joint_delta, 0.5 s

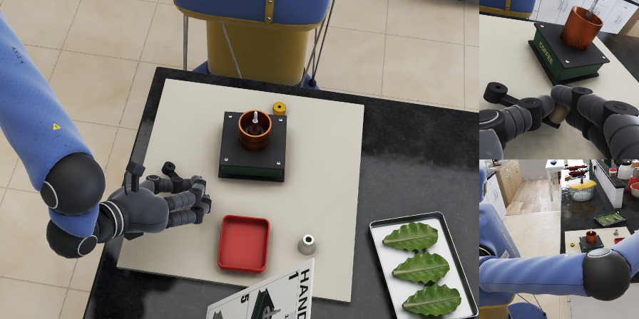R joints 111 25 -115 79 -67 80 80, 741 -19 58, -66 55 -52, 45 84 32, 3, tips 0 -17 176, 15 0 174, -15 18 178. Torso joints 482. Camera 1299 131 1122, -51 -6 -86, -15 99 2

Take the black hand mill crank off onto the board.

R473496489473509578481497t500510496i500500500m500484494
